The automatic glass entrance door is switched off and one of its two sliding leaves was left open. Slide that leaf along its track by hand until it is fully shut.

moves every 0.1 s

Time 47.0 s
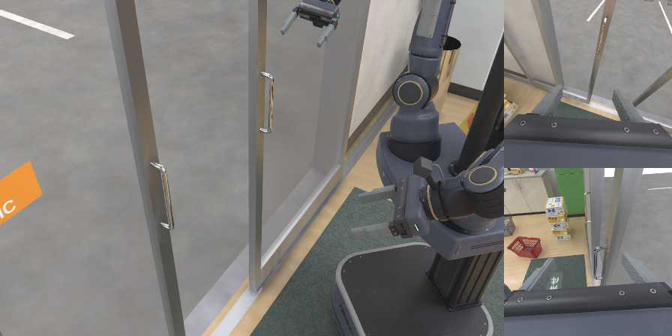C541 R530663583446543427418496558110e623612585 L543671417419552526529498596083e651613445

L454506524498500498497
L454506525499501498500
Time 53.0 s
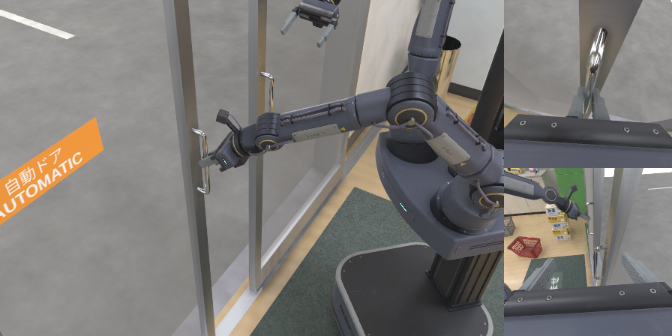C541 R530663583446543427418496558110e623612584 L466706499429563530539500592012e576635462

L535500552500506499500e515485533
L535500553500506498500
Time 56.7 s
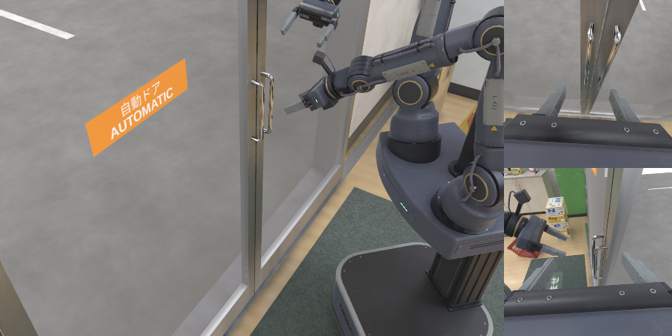C541 R530663583447543427418496558110e623611585 L525691541435564541554500584072e622612484

L511497493500500499535
hold
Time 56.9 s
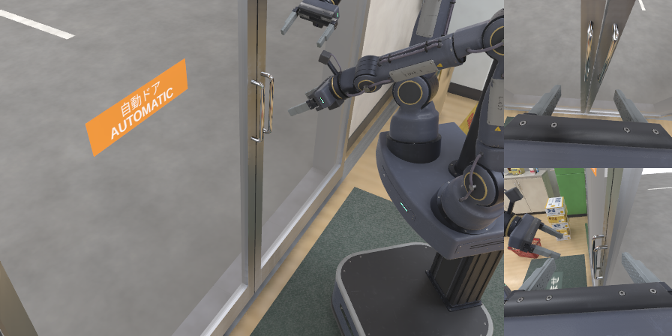C541 R530663583446543427418496558110e623611585 L528689539435564541554500584095e625611483

hold
hold
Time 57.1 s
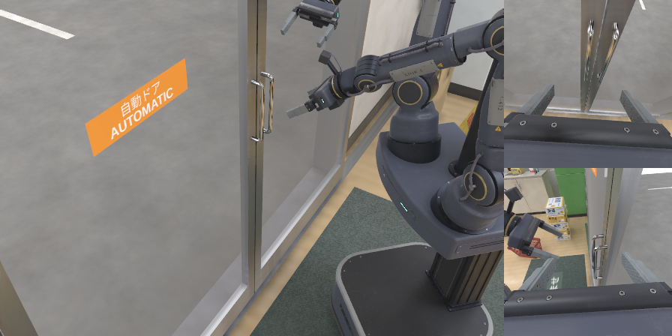C541 R530663583446543427418496558110e623611585 L528690539436564541554500584110e625611483

hold
hold
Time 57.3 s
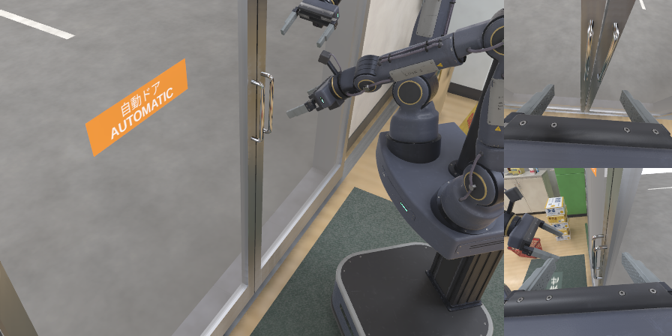C541 R530663583446543427418496558110e623611585 L528690539436565541554500584110e625611483

hold
hold
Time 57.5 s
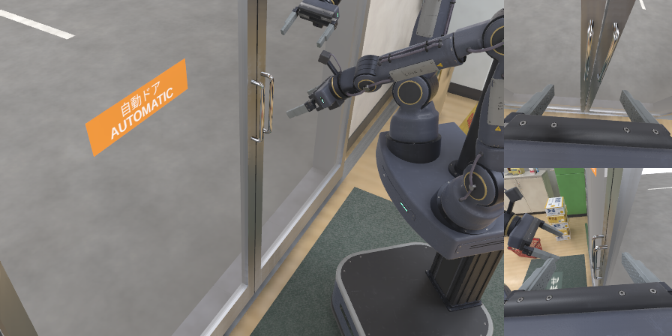C541 R530663583446543427418496558110e623611585 L528690539436565541554500584110e625611483

hold
hold
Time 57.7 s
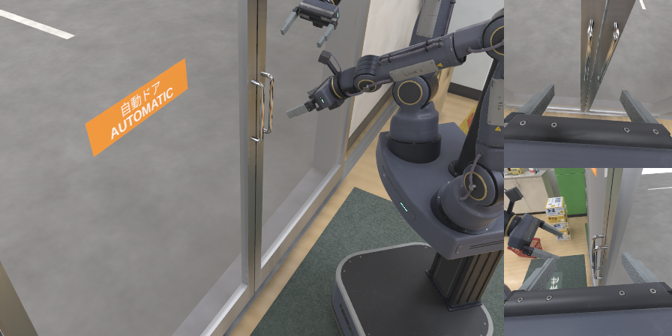C541 R530663583446543427418496558110e623611585 L528690539436565541554500584110e625611483

hold
hold
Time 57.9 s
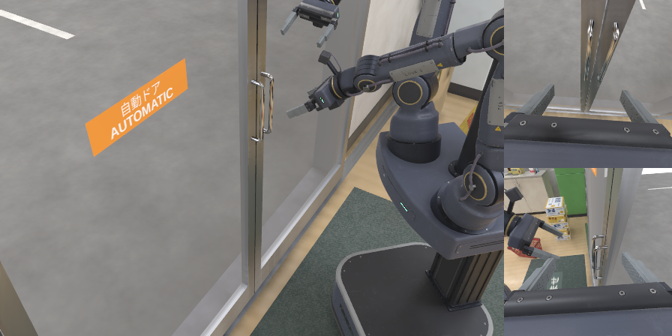C541 R530663583446543427418496558110e623611585 L528690539436565541554500584110e625611483

done
